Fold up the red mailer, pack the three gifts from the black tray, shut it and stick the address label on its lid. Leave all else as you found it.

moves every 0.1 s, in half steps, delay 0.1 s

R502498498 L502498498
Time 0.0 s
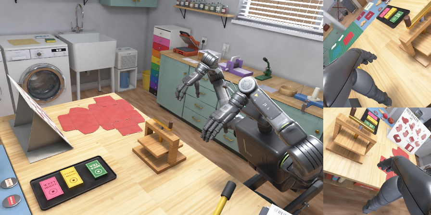C528 R551635535500600500410500456096t515488623i521606624m504606625r487607622l472604602e603625608 L567634449500600500590500545096t515512623i521394624m504394625r487393622l472396602e628615397

R504492499 L504492499
R506482501500500502500e505484503 L506482501500500502500e491498502
R510468502e511466507 L510466502e489488504
R510454502e517446508 L509454504500500502500e493476505
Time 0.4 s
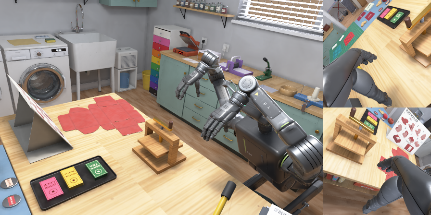C528 R552633536500600500410500456096t515488623i521606624m504606625r487607622l472604602e603624608 L567632449500600500589500545096t515512623i521394624m504394625r487393622l472396602e628614398

R508446502500500502500e517434506 L510446502e496468507
R506440501e518428504 L506440499500500502500e497464512
R502442498e516428503 L502442498e502462511
R502446498e514430501 L500446498e504460511
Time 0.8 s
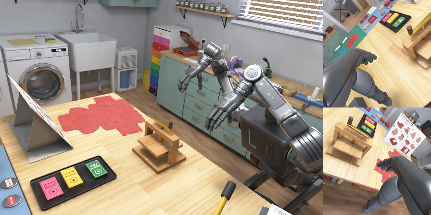C528 R553622536499600500410499456096t515488623i521606624m504606625r487607622l472604602e607612609 L568620450498600499589502545096t515512623i521394624m504394625r487393622l472396602e628608399

R500450498e514434503 L500450498e506460511
R502454500e513438505 L502454498e507462508
R502454498e513438505 L502456498e507462508
R502452498e514436503 L502454498e508460510
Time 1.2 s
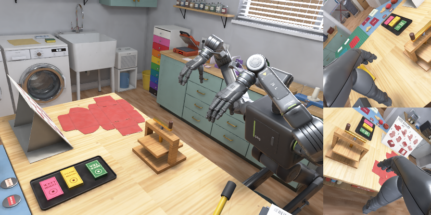C528 R553613536499600500410499456096t515488623i521606624m504606625r487607622l472604602e610599610 L568611449499600499590502545096t515512623i521394624m504394625r487393622l472396602e629600401

R502452498e512438503 L502454498e508462510
R502454498e510440502 L502454498e506462510
R502454498e510440502 L500456498e506464511
R500452498e510438500 L500454498500500500500e506462511
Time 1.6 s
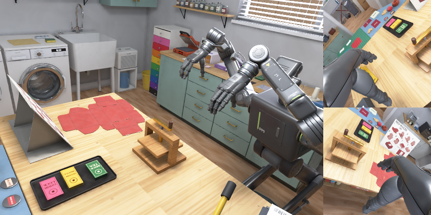C528 R553604536499600500410499455096t515488623i521606624m504606625r487607622l472604602e612587610 L568602449499600499590502545096t515512623i521394624m504394625r487393622l472396602e630593403

R500454498e508440500 L502456498e506464511
R500456498e506442501 L502458498e506464510
R500454498e506440499 L500456498e504464511
R500454498500500500500e506440499 L498454498e501466513
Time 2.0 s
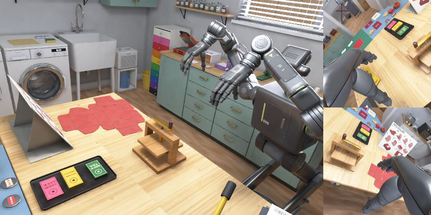C528 R552595536499600500410499455096t515488623i521606624m504606625r487607622l472604602e614575610 L568594449499600499590501545096t515512623i521394624m504394625r487393622l472396602e631586405

R501454496e505442497 L498454498500500498500e499468512
R499458496e502446498 L499460496e499472512
R499464496500500500500e502448500 L499466496e498478508
R498476498500500498500e500462502 L500478498e494490507
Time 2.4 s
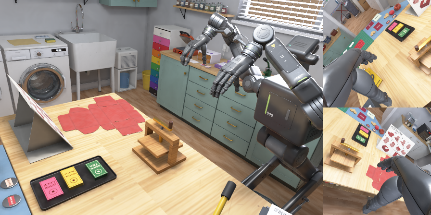C528 R552587536499600500410499455096t515488623i521606624m504606625r487607622l472604602e615563610 L567586449500600500590500544096t515512623i521394624m504394625r487393622l472396602e632579407

R500490498e498482502 L500490498e491504504
L500500498
hold
hold
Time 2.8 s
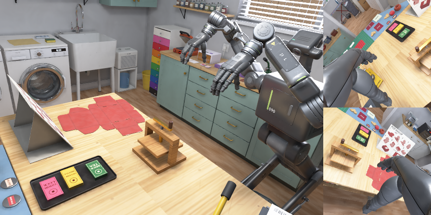C528 R551586536501600500410501455096t515488623i521606624m504606625r487607622l472604602e615558610 L566585449500600500590500544096t515512623i521394624m504394625r487393622l472396602e630579408

hold
hold
hold
B500497501
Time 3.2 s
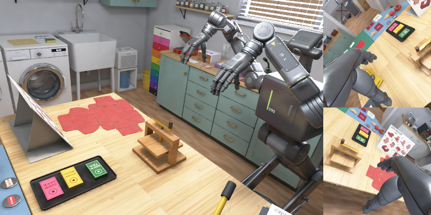C528 R551585535500600500410500455096t515488623i521606624m504606625r487607622l472604602e615558610 L567584449500600500590500544096t515512623i521394624m504394625r487393622l472396602e630579408

B500493502
B500488504
B500484505
B500480506
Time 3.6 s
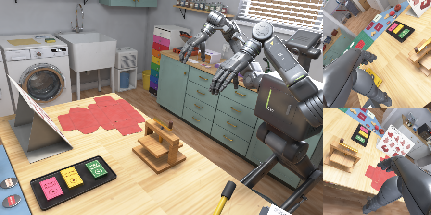C528 R550585537500600500411500455096t515488623i521606624m504606625r487607622l472604602e613558612 L566584451500600500589500545096t515512623i521394624m504394625r487393622l472396602e630579410

B500476507
B501472509
B501469510
B501466511
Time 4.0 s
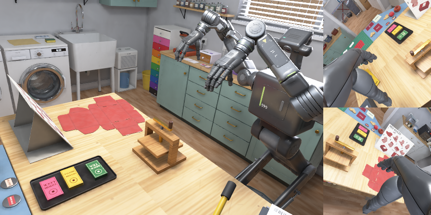C528 R544585544500600500412500453096t515488623i521606624m504606625r487607622l472604602e606558619 L562584458500600500588500547096t515512623i521394624m504394625r487393622l472396602e627579418

B501462512
B501458513
B501455514
B501452515
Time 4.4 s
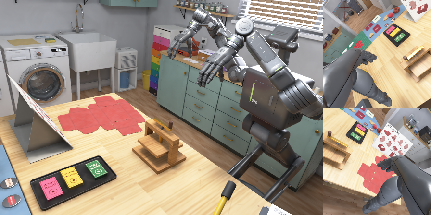C528 R535585554500600500414500449096t515488623i521606624m504606625r487607622l472604602e595558631 L556584468500600500586500550096t515512623i521394624m504394625r487393622l472396602e623579430

B501449516
B501447516
B501444517
B501442518
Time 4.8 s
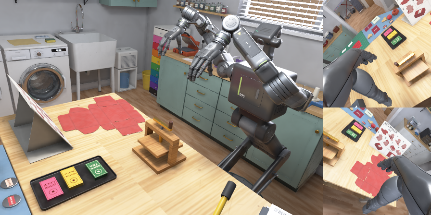C528 R522585567500600500416500445096t515488623i521606624m504606625r487607622l472604602e579558646 L547584482500600500584500555096t515512623i521394624m504394625r487393622l472396602e616579447

B501440519
B502438520
B502437520
R500498498 B502436520
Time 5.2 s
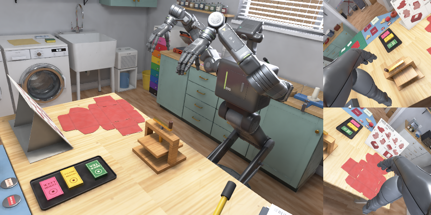C528 R507585581500600500419500441096t515488623i521606624m504606625r487607622l472604602e559558663 L537584498500600499581500559096t515512623i521394624m504394625r487393622l472396602e608579466

B502434520
B502433521
B501433521
L502498498 B501433521
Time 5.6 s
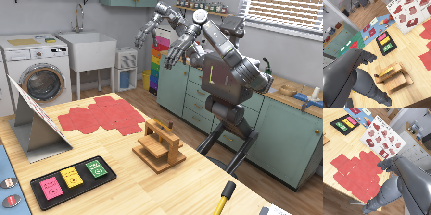C528 R489585595500600500423500436096t515488623i521606624m504606625r487607622l472604602e536558680 L524584514500600499577500564096t515512623i521394624m504394625r487393622l472396602e597579487

L505498497502500500500 B502432521
B502433521
B502432522
B502433521
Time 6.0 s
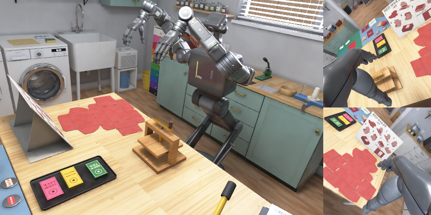C528 R470585608500600500427500431096t515488623i521606624m504606625r487607622l472604602e512558696 L510584530500600500573500569096t515512623i521394624m504394625r487393622l472396602e584579507

B502434520
B502435520
B502437520
B502438520
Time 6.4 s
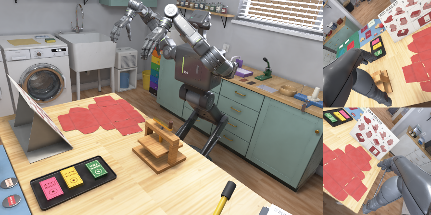C528 R450585620500600500432500427096t515488623i521606624m504606625r487607622l472604602e487558710 L495584545500600500568500573096t515512623i521394624m504394625r487393622l472396602e571579526

B501441519
B501443518
B501445517
B501448516
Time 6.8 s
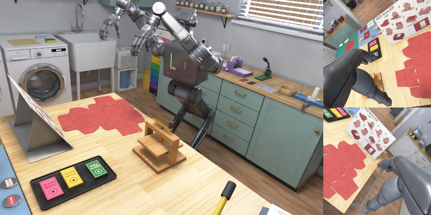C528 R432585630500600500436500423096t515488623i521606624m504606625r487607622l472604602e463558722 L481584557500600500564500577096t515512623i521394624m504394625r487393622l472396602e558579543

B501449516
B501453515
B501455514
B501458513
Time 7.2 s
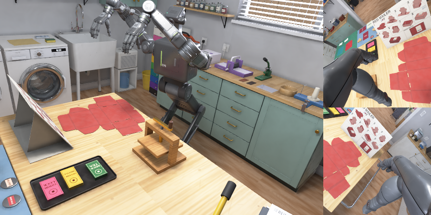C528 R417585637500600500440500420096t515488623i521606624m504606625r487607622l472604602e443558731 L469584566500600500560500580096t515512623i521394624m504394625r487393622l472396602e546579556

B501462512
B501466511
B501469509
B500474508
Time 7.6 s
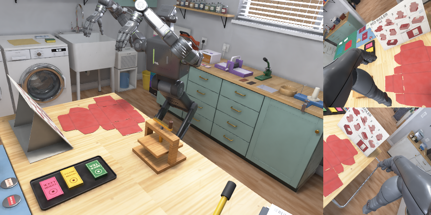C528 R405585642500600500442500418096t515488623i521606624m504606625r487607622l472604602e427558736 L460584573500600500558500582096t515512623i521394624m504394625r487393622l472396602e537579566

B500478507
B500481506
B500485504
B500489503
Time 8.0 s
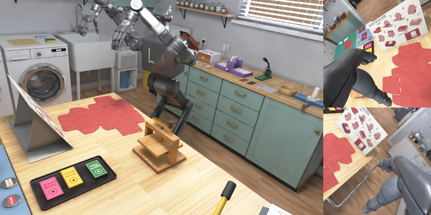C528 R398585645500600500444500417096t515488623i521606624m504606625r487607622l472604602e418558740 L454584577500600500556500583096t515512623i521394624m504394625r487393622l472396602e531579572

B500493502
hold
hold
hold
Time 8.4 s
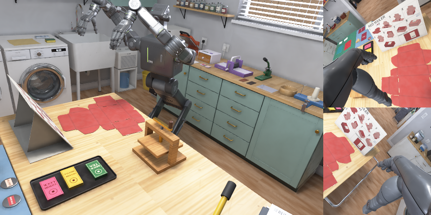C528 R396585645500600500444500417096t515488623i521606624m504606625r487607622l472604602e415558741 L453584578500600500556500583096t515512623i521394624m504394625r487393622l472396602e529579574

R502498502
R492502507498502500500
R479508512496504499500
R466518517495506497500
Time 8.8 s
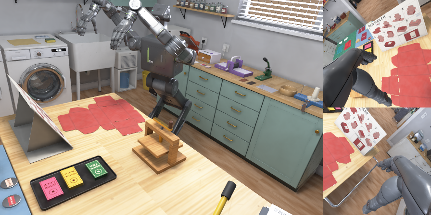C528 R396586646500600500444500417096t515488623i521606624m504606625r487607622l472604602e415559742 L453584578500600500556500583096t515512623i521394624m504394625r487393622l472396602e529579574

R452528522491508496500e482540525
R441540526489510495500e479552530
R432554530489510493500e474568533
R430572528490510492500e469584530
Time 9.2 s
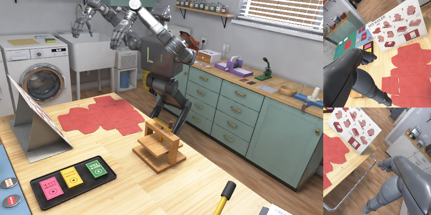C528 R385592650503600493439497421096t515488623i521606624m504606625r487607622l472604602e411566746 L453584578500600500556500583096t515512623i521394624m504394625r487393622l472396602e529579574

R432590520488508491500e466596525
R439606507488506491500e463608518
R453620492490502492500e462614506
R471632473490496490500e461616489
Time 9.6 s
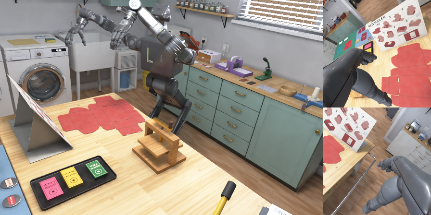C528 R372611653510598485435495424096t515488623i521606624m504606625r487607622l472604602e404584751 L453584578500600500556500583096t515512623i521394624m504394625r487393622l472396602e529579574

R492638451492490490500e462622477
R514636429492484492500e462624459
R539632408491480496500e466616441
R561618393492474498500e470604430
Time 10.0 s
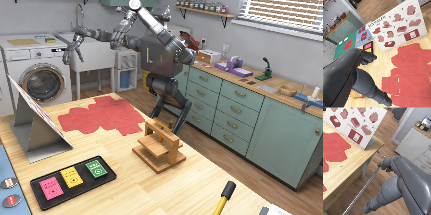C528 R371638642518596480441495420096t515488623i521606624m504606625r487607622l472604602e397608747 L453584578500600500556500583096t515512623i521394624m504394625r487393622l472396602e529579574

R581604383493468503500e475592419
R592586381492466508500e479578411
R593566387493466515500e485560413
R586548400494466519500e488544417
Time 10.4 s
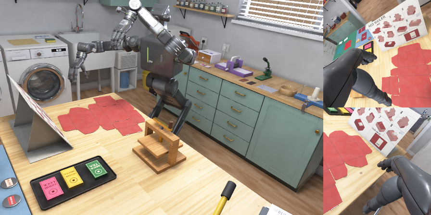C528 R387658619520596480459489409096t515488623i521606624m504606625r487607622l472604602e392627731 L453584577500600500556500583096t515512623i521394624m504394625r487393622l472396602e529579574

R575530410493466523500e491528422
R562520426494470525500e491514428
R548510439494474525500e493504439
R539506451497478524500e495500450
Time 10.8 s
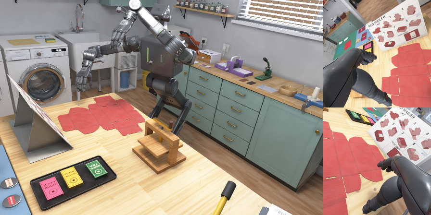C528 R400664603510597479482481403096t515488623i521606624m504606625r487607622l472604602e390634715 L453584578500600500556500583096t515512623i521394624m504394625r487393622l472396602e529579574

R531502462495482521500e497496460
R522498474497488516500
R513498487498494510500
hold
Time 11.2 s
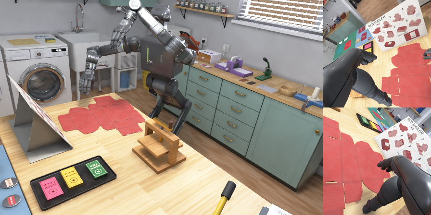C528 R405665595500597478496478403096t515488623i521606624m504606625r487607622l472604602e389633706 L453584578500600500556500583096t515512623i521394624m504394625r487393622l472396602e529579574

R502498498
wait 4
R504496501
R505494503
hold
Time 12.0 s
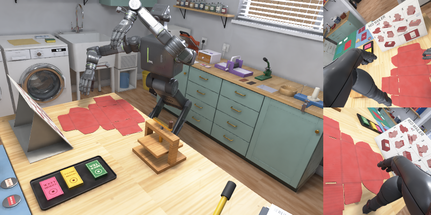C528 R406665595499597477496477403096t515488623i521606624m504606625r487607622l472604602e389634705 L453584578500600500556500583096t515512623i521394624m504394625r487393622l472396602e529579574

hold
hold
R502502498 L510526490500506502500e530506484
R502506498 L519556480497514503500e558514470
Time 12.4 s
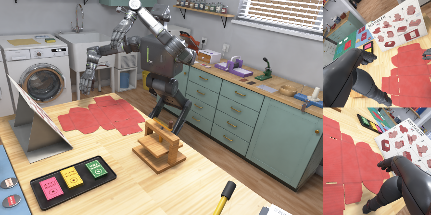C528 R406665595499597477496477403096t515488623i521606624m504606625r487607622l472604602e389634706 L453584578500600500556500583096t515512623i521394624m504394625r487393622l472396602e529579574

R505510497 L528588467497520505500e577536458
R507508497e502506498 L531604464496524507500e578566454
R505510497e500504498 L531614460496524507500e577584458
R503510497 L531614462496526507500e578594464
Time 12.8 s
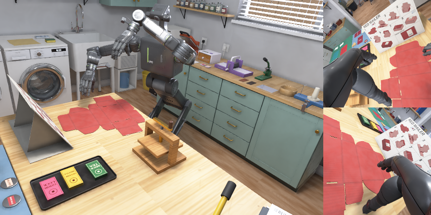C528 R406667595499597478496478403096t515488623i521606624m504606625r487607622l472604602e390635705 L457600572497600498565504576096t515512623i521394624m504394625r487393622l472396602e542586567

R502514498 L533614460494526507500e578602472
R504512499 L533614460494526507500
R504512499 L533614460494524507500
R505510497 L533614460496526507500
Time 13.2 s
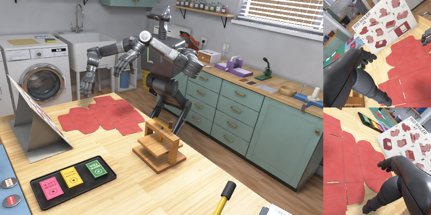C528 R406670594499597477496477403096t515488623i521606624m504606625r487607622l472604602e390635705 L462622564492600495577509563096t515512623i521394624m504394625r487393622l472396602e557604561

R502510498 L531614460496526507500
R502510498 L532616458496526507500
R502510498 L531616460494526509500e574554518
R502508498 L531614460494524509500
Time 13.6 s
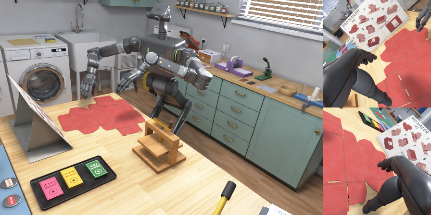C528 R407672594499597477496477403096t515488623i521606624m504606625r487607622l472604602e390636705 L468645556486599495586515548096t515512623i521394624m504394625r487393622l472396602e572620563

R502508498 L531606462496524507500
R502506498 L528596465496522507500
R502506498 L523580470497518505500
R502504500 L517562477497512505500
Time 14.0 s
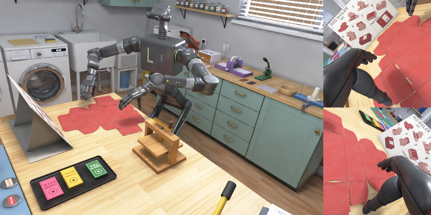C528 R407674593499597477496477403096t515488623i521606624m504606625r487607622l472604602e391637704 L474666549481598494592520533096t515512623i521394624m504394625r487393622l472396602e584628567

L511534488
R502500502 L505512497
L500498502500502500500
L500496502
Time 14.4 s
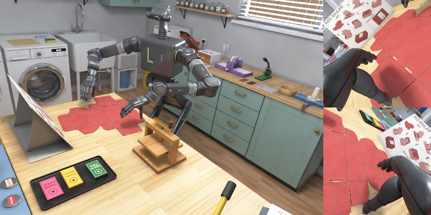C528 R407675593499597477496477403096t515488623i521606624m504606625r487607622l472604602e391638704 L476675545478597494593523527096t515512623i521394624m504394625r487393622l472396602e586631568

hold
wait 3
R500498502 L501496504
hold
hold
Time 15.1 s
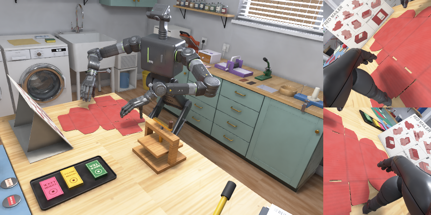C528 R407675593499597477496477403096t515488623i521606624m504606625r487607622l472604602e391638704 L476675546478597494594523527096t515512623i521394624m504394625r487393622l472396602e586630568

hold
R502522500 L500522500
R502546500 L500546500
R502554500 L500556502
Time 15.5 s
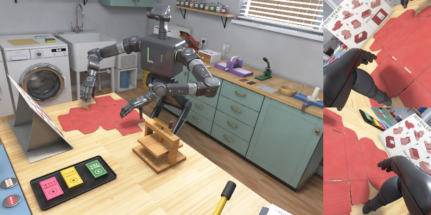C528 R407677593499597477496477403096t515488623i521606624m504606625r487607622l472604602e391638704 L476677546478597494594523527096t515512623i521394624m504394625r487393622l472396602e586631568

R500540500500500500500 L500542502
R502520502 L502522502
R502506502
L502498500498498500500
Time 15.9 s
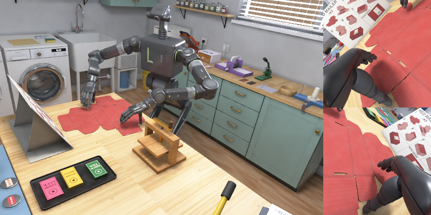C528 R407685593499597478496478403096t515488623i521606624m504606625r487607622l472604602e392642704 L476685546478597494594523527096t515512623i521394624m504394625r487393622l472396602e585635569

hold
hold
hold
R511496498 L489496506
R520496494 L482494508e483498494
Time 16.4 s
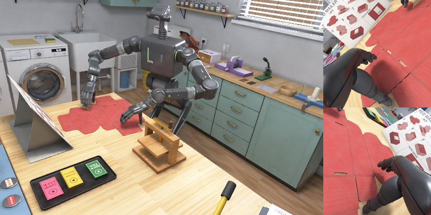C528 R407685593499597478496478403096t515488623i521606624m504606625r487607622l472604602e392642704 L476685546479597493594522527096t515512623i521394624m504394625r487393622l472396602e585635569

R516496491500498500500 L489494512500498500500
R503496488500494500500 L505496513500496500500
R493496486500492500500 L516498522500494500500
R492498482 L521498525500494502500
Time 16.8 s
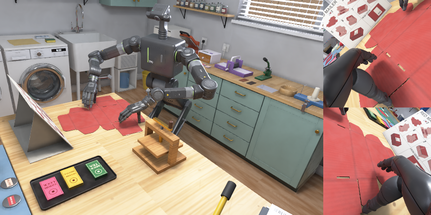C528 R409685591499598478498478402096t515488623i521606624m504606625r487607622l472604602e393642702 L474684548479597493593522528096t515512623i521394624m504394625r487393622l472396602e584635569

R490498473500494500500 L525498534500492502500
R489498467500492500500 L527500543500492500500
R486498462500492500500 L528500549500494500500
R488498461498494500500 L526498551500494500500
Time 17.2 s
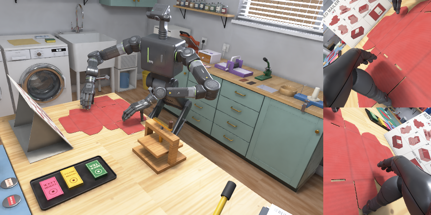C528 R407685586501598478503478402096t515487623i521606624m504606625r487607622l472604602e393642697 L478684554479597492592523533096t515512623i521394624m504394625r487393622l472396602e589636571

R490498461498494500500 L523500552500494500500
R494498462498494500500 L519498551500494500500t501500500
R498498465500494500500 L515500542500494500500
R498498471500494502500t501501501 L511500533500492500500
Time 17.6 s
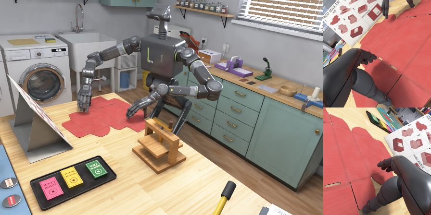C528 R405685578502597478507478403096t515487623i521606624m504606625r487607622l472604602e394642690 L483684563479597491590523537096t514512623i521394624m504394625r487393622l472396602e594638574

R500498484 L506500520t501500500
L502498509
hold
hold
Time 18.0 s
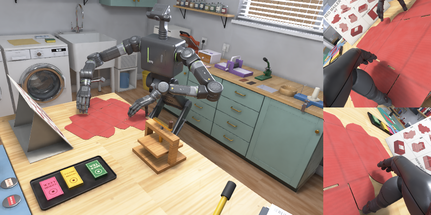C528 R405685574502598478510478403096t515488623i521606624m504606625r487607622l472604602e395642686 L484684568479597490589523540096t515513623i521394624m504394625r487393622l472396602e595640575

hold
hold
hold
Rt501501500 L500498502500500500500t502499500
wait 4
